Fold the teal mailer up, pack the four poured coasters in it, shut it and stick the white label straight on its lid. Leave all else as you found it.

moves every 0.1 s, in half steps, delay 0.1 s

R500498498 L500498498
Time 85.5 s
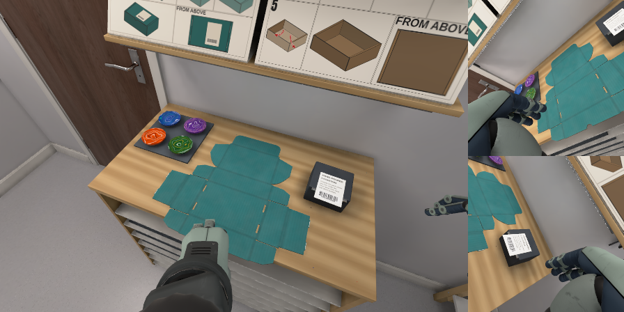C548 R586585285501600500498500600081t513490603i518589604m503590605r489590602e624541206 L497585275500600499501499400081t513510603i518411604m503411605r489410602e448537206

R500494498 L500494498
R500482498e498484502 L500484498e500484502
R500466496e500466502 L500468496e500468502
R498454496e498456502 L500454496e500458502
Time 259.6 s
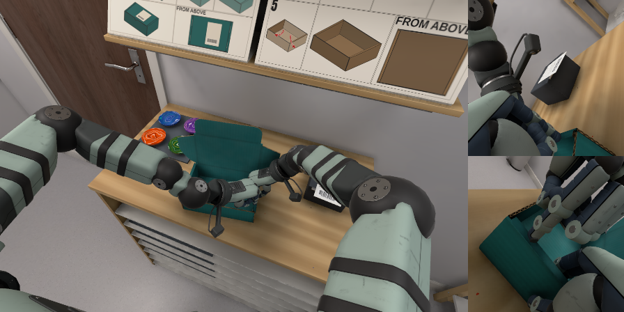C548 R522653347503600498402503517008t513532602i518552604m504552604r490552601e552565287 L518640334534593514415537463000t518463568i515458605m505463563r491466556e417577337

Li500505498
R500502500
Rm500499500 Li501505498
Rm500498500
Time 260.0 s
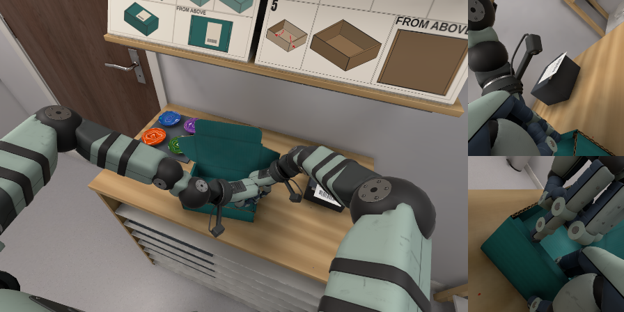C548 R522653347503600498402503517010t512531603i518553604m504553604r490553601e552565287 L518640334534593514415537463000t518463568i514459605m505463563r491466556e417577337

R500500502 Li501506498
hold
hold
R500502500
Rm500499500
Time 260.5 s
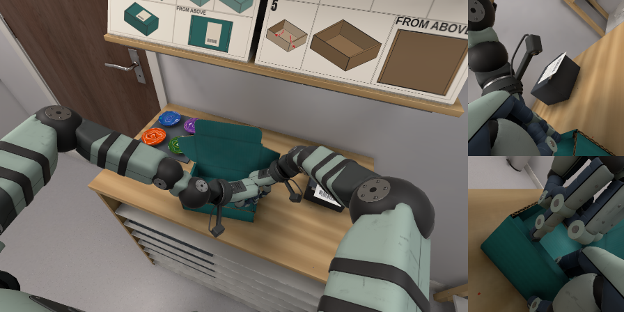C548 R522653347503600498402503517010t512531603i518553604m504552604r490553601e552565287 L518640334534593514415537463000t518463568i514459605m505463563r491466556e417577337

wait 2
Rm500499499
Ri500499500 Li501505498
R502500502i500498500m500498499
hold
Ri500498500
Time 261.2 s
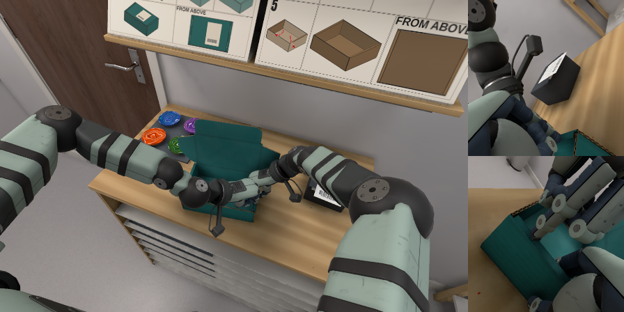C548 R522654347503600498402503517009t512531603i518552604m505552603r490553601e552566288 L518640334534593514415537463000t518463568i514459605m505463563r491466556e417577337

Ri500497500 Li501506498
Ri500497499
Li501507497
Rt500494500i499503499m500504500r500504500 L494518500
R502496500t500489501i499508500m499509501r500507500 L496506500
R502474500t500489502i499510501m499510502r500507501 L500494500
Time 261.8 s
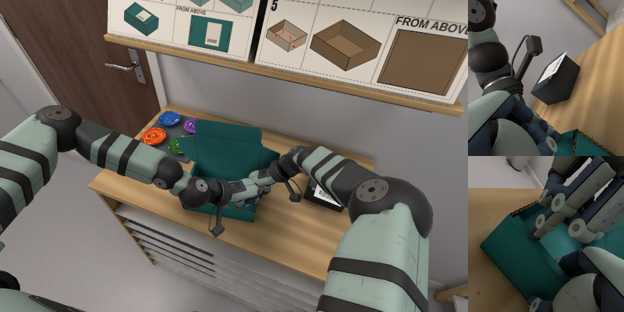C548 R522654347503600498402503517012t512528603i518553604m505553603r490555601e552565288 L518640334533593514414536463000t518463568i514459605m505463563r491466556e417576337

R500450498t500492502 L498480500i501507497
R496436496i500503501m500502501 L476458503500504500500i501505498e472474501
R498432494t500498500r500501500 L444440511500510500500i500499501e432464501
R507436476502508502500 L418448512500512502500i499496502e410464494
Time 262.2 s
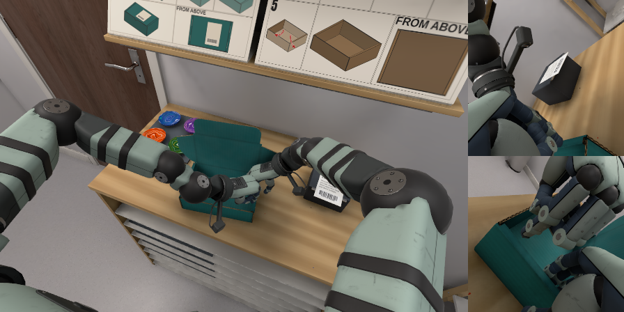C548 R523643348503600499402503517031t512518605i518561605m504561605r490561602e554557285 L515634335532594513413534464000t518463568i516466602m505463563r491466556e410570337

R516444453502516504500 L406466509498510504500e405470487
R529458429502526508500 L402482503496508506500i499497501e403482479
R538472414504530508500 L402488499498508508500e402488471
R539480406504532510500 L402490497498508508500
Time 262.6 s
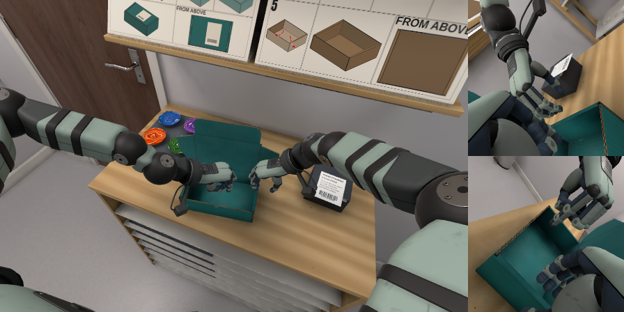C548 R527633337499600501405499531031t512518604i518561605m504561605r490561602e568548269 L495627337530595510410531471000t518463568i515461604m505463563r491466556e389566333

R539482406504534510500 L402492497498508508500
R537482406504534508500 L400492499498508506500
R537482406504534508500 L398492501496508506500
R537482406504532510500 L398492501496508506500
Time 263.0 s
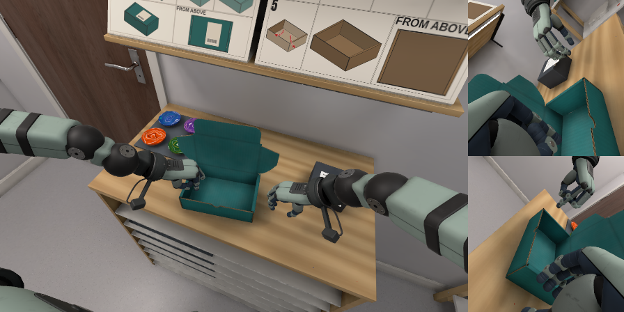C548 R535629317494600506416492554031t512518604i518561605m504561605r490561602e582548242 L474626337525596508407526476000t518463568i515461604m505463563r491466556e368564321

R537484406504532510500 L402492501498508508500
R534486414504530508500 L410492498498508508500
R528486425502528506500 L420492498498506506500
R523488437502522506500 L422494500498506506500
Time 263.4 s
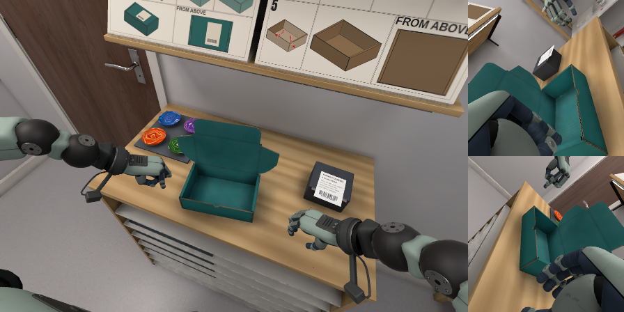C548 R542625299489599512432484571031t512518604i518561605m504561605r490561602e586562211 L453624337521598505404522481000t518463568i515461604m505463563r491466556e354567307

R514494461500512504500 L414494502498506506500
L414492502498506506500
L446496501498504504500
hold
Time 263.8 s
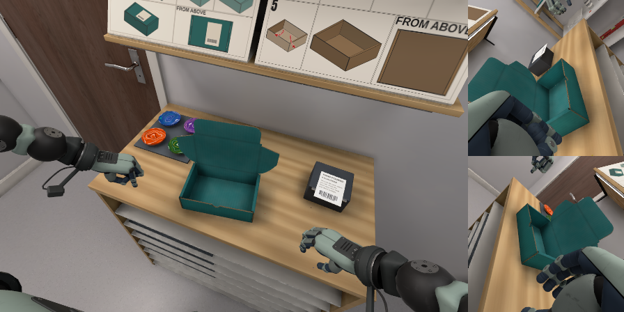C548 R545624292488598514438482576031t512518604i518561605m504561605r490561602e584574203 L436622337518598503403518485000t518463568i515461604m505463563r491466556e347572296

L498500498
hold
hold
hold
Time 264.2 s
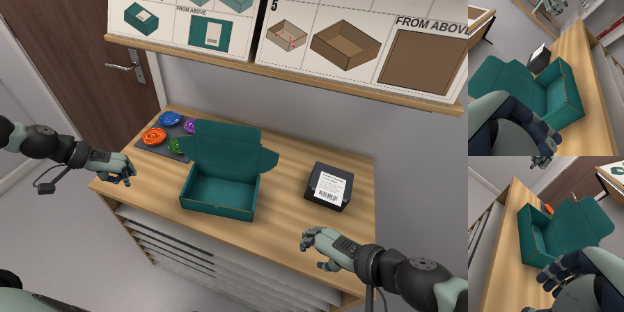C548 R545624293488598513438482576031t512518604i518561605m504561605r490561602e584574203 L435623337517598503403518485000t518463568i515461604m505463563r491466556e347572296

R498496496
hold
R500498496
hold
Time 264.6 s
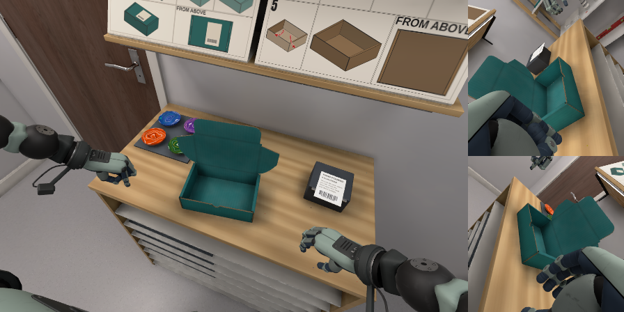C548 R545624292488598513438482576031t512518604i518561605m504561605r490561602e584574203 L435623337517598503403518485000t518463568i515461604m505463563r491466556e347572296

hold
hold
B502504500
B509514499
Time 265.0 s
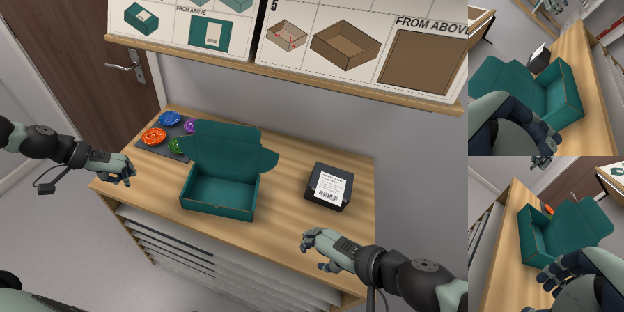C548 R545624292488598513438482576031t512518604i518561605m504561605r490561602e584575203 L435623337517598503403518485000t518463568i515461604m505463563r491466556e347572296

B517527498
B524539497
B528546497
B529548497
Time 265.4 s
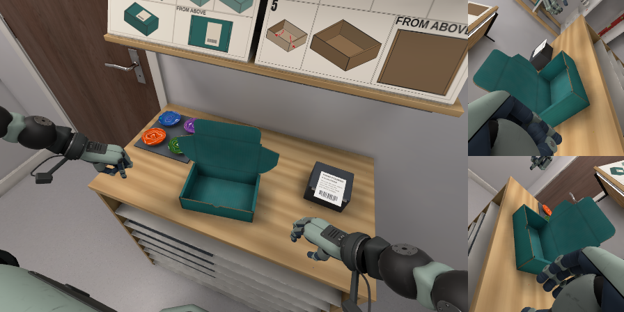C548 R537624303488598514438482577031t512518604i518561605m504561605r490561602e573574217 L427622349517598503403518486000t518463568i515461604m505463563r491466556e337572311

B526544498
R504500492 B521535498
B514523498
B506510499
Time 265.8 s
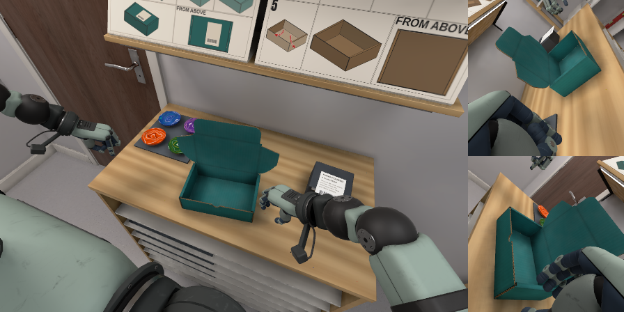C548 R523624320489599513439483577031t512518604i518561605m504561605r490561602e562575230 L414623367518598502403518486000t518463568i515461604m505463563r491466556e326572326

hold
hold
hold
hold
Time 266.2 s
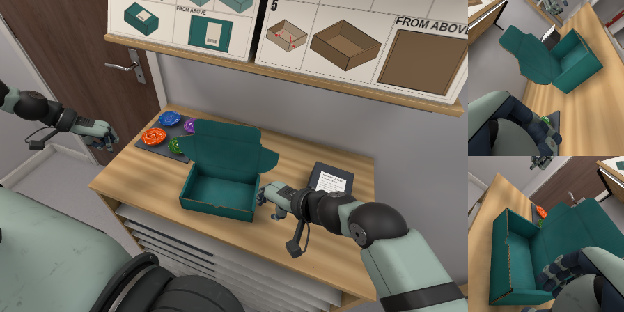C548 R524624319488598514439482577031t512518604i518561605m504561605r490561602e561575230 L415622366517598503402518486000t518463568i515461604m505463563r491466556e326572326

hold
hold
hold
hold
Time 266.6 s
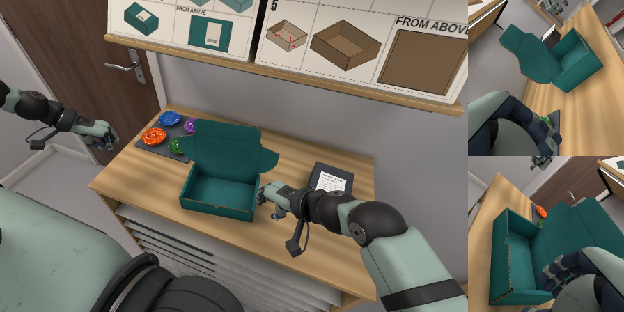C548 R523624320488598513439482577031t512518604i518561605m504561605r490561602e561575230 L414623367518598502403518486000t518463568i515461604m505463563r491466556e326572326

hold
Li500498501
Lt499500508i499487503m500499503r500500501
Lt497509525i498464503m499490520r500499513
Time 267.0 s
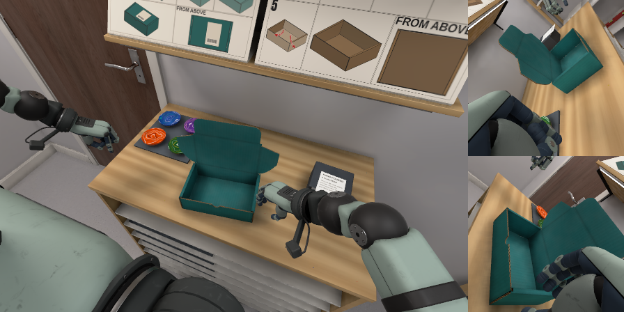C548 R524624320488598513439482577031t512518604i518561605m504561605r490561602e561575230 L415623367517598503403518486000t518463568i515460604m505463563r491466556e326572326

Lt496532535i501443493m498461534r498479536
Lt496557522i504442483m498434526r498447539
Lt496558502m499435508r496425519
Lt497541489i503480488r500439499
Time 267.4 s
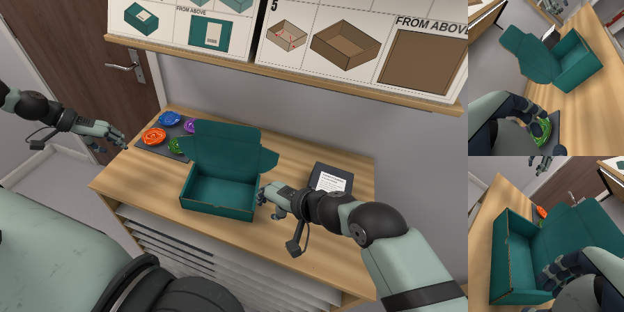C548 R524624320488598513439482577031t512518604i518561605m504561605r490561602e561575230 L415623367517598503403518486078t513500603i516402598m503418599r489437596e326572326

Lt499520487i501493495
Lt501508493r501490494
L504500502t501500500i500503502m500500502r500503502
L531508524500500504500t501494505i500506505m500505505r500506504
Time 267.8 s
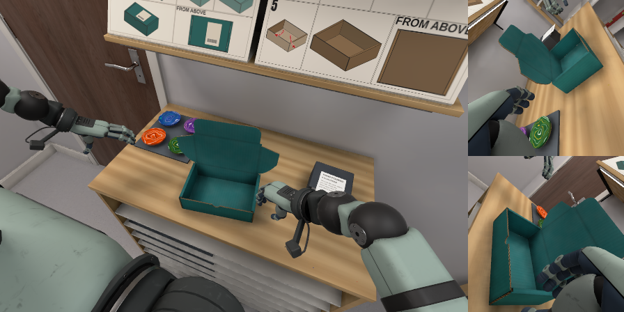C548 R524624320488598513439482577031t512518604i518561605m504561605r490561602e561575230 L415623367518598503403518486081t512530590i517390590m503390591r489390589e326571327

L561514551498500508500t500490508i500510507m500508507r500505504
L577518566498500510500i500505504m500506504r500505504
L581520566498500510500t500499500i500505504m500505504r500504503
L579518562500500508500t500502498i500503503m500504503r500505503
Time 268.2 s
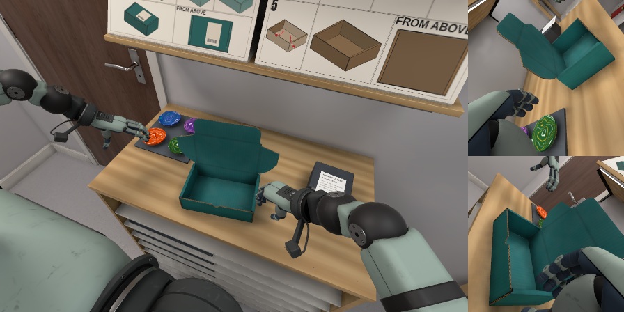C548 R524624320488598513439482577031t512518604i518561605m504561605r490561602e561574230 L427626378511599501402512486081t513522597i517398596m503397597r489397594e342562346

L575516560500500508500t500501498r500503502
L575516562500498508500t500499500
L577516564500498508500t500498501e603498555
L577516564500500508500t500499501e608506547
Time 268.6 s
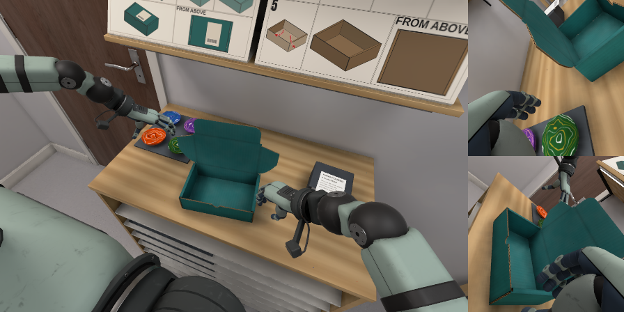C548 R523624320488598513439482577031t512518604i518561605m504561605r490561602e561575230 L444630392505600500401505486081t513523595i517401599m503400600r489400596e363559360

L571516559500500508500t500499501e608508537
L544508536i500501500m500501500
L514502509t501499501i500500499
L496498498502500500500t500499501
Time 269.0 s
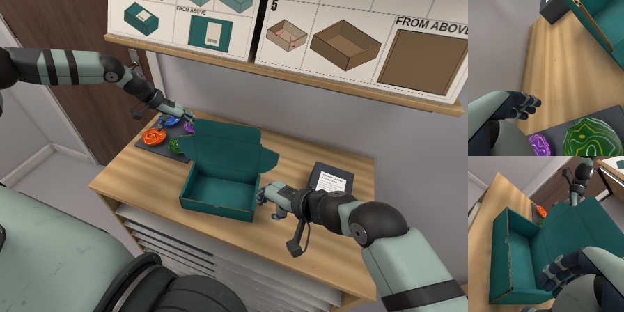C548 R524624320488598513439482577031t512518604i518561605m504561605r490561602e561575230 L457633402500600500401500486081t513521597i517402599m503401600r489400596e377560365

Lt500499501i500499500
L496504498500500500500i500501501m500501501r500501501
L500530498t500497502r500503502
L500558496t500491504i500505502m500503501
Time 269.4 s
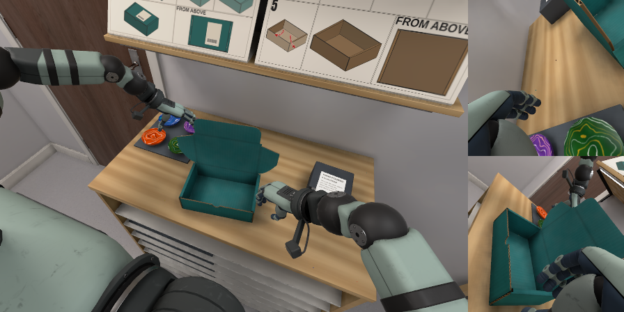C548 R524624320488598513439482577031t512518604i518561605m504561605r490561602e561575230 L456634402500600500401500486081t513520598i517401599m503402600r489401597e378561365

L498572494t500499500i500502501m500501500r500501501
L498572494t500497501r500501501
L498560494t500490503i500506502m500503501
L498546496t500478505i500513504m500507502
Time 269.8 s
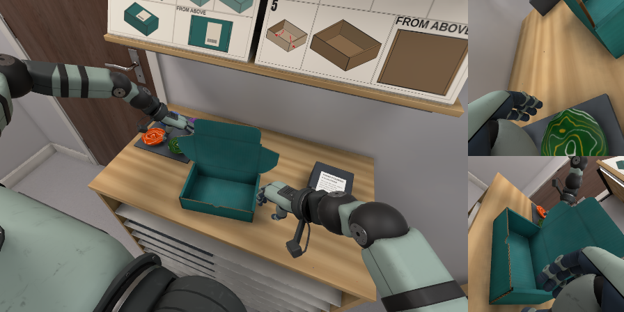C548 R524624320488598513439482577031t512518604i518561605m504561605r490561602e561575230 L457649401500600500401500486081t513516600i517404600m503403600r489403599e380569366

L498534496t500504498i500499500m500499500
L498528496t500505499i500497499m500498500r500502501
L498520498t500501500i500500501m500498500r500504502
Lt500492502i500504501m500500501r500500499
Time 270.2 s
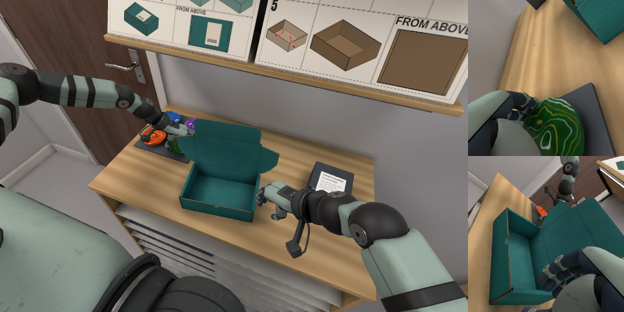C548 R524624320488598514439482577031t512518604i518561605m504561605r490561602e561575230 L457654401501600500401501486081t513513601i517406601m503406601r490404599e381572366

Lt500490502i500505502m500501501
Lt500493502i500503501r500504502
L498512498t500496501i500500501m500500501
L498500498t500497501
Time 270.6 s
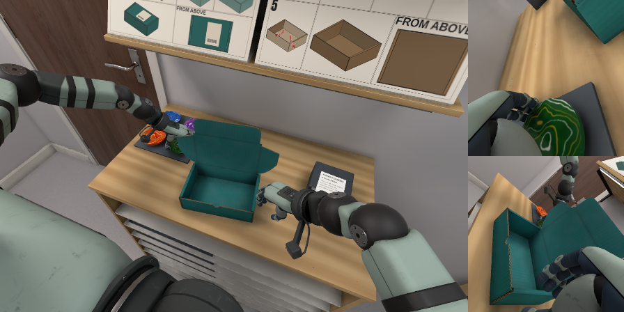C548 R524624320488598513439482577031t512518604i518561605m504561605r490561602e561574230 L457654401501600501401501486081t513512602i517409602m504406601r490407600e381572366

L496486498
L498486498i500503501m500501502e498494500
Lr500501500e498502502
hold
